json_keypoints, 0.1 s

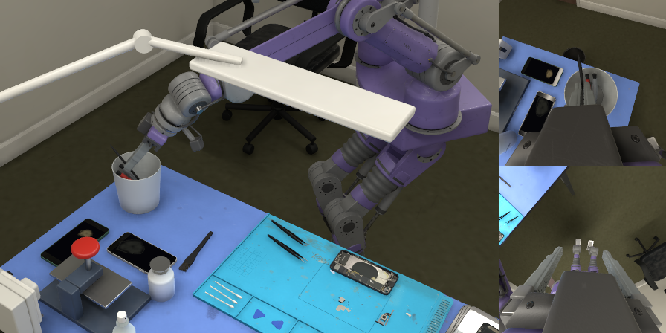R 409 62 1154, 0 0 -100, 0 -100 0, 80. L 735 337 876, 55 -19 -82, -33 -94 0, 4. Camera 745 1462 1730, -19 -77 -61, -98 21 4
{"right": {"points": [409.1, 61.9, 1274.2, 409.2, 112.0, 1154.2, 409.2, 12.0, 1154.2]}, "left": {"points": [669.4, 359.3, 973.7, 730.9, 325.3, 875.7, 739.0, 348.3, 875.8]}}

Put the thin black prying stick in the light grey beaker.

{"left": {"points": [670.1, 360.6, 948.4, 732.0, 328.8, 850.1, 738.6, 347.7, 850.2]}}
